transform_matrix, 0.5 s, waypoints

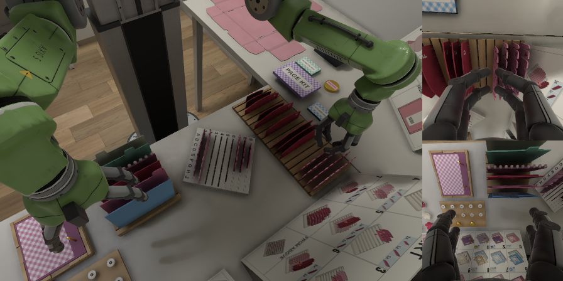R 453 -323 230, 0 0 -100, 0 100 0, 126, tips 18 -74 147, 18 74 147, -18 74 147, -18 -74 147. L 556 236 87, 5 -11 -99, 100 0 6, 6, tips 19 11 146, 18 -11 146, -18 -11 147, -18 11 146. Base. Camera 643 -239 654, -41 31 -86, 56 83 4
right matrix: -1.000 0.000 -0.001 0.453 0.000 1.000 0.000 -0.323 0.001 0.000 -1.000 0.230; gripper: 0.126; thumb: 0.018 -0.074 0.147; index: 0.018 0.074 0.147; middle: -0.018 0.074 0.147; ring: -0.018 -0.074 0.147
left matrix: 0.010 0.998 0.054 0.556 0.994 -0.004 -0.112 0.236 -0.111 0.055 -0.992 0.087; gripper: 0.006; thumb: 0.019 0.011 0.146; index: 0.018 -0.011 0.146; middle: -0.018 -0.011 0.147; ring: -0.018 0.011 0.146
base: 0.000 0.000 0.000

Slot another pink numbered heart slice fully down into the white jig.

right matrix: -1.000 0.000 -0.003 0.453 0.000 1.000 0.001 -0.323 0.003 0.001 -1.000 0.230
left matrix: 0.009 0.998 0.060 0.563 0.994 -0.003 -0.107 0.235 -0.107 0.061 -0.992 0.075; index: 0.018 -0.011 0.147; middle: -0.018 -0.011 0.146
